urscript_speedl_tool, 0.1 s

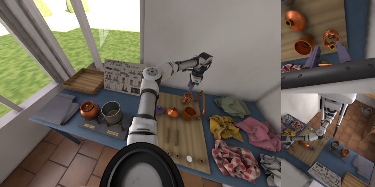R 367 493 515, -1 100 -1, 27 1 96, 42. Base. Camera 702, 0 74 68, 100 0 0

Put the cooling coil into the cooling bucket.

speedl(in_tool([-0.060, 0.012, 0.065, 0.00, 0.00, 0.00]), a=5)
rq_move(157)
set_base([0.000, 0.000, 0.00])
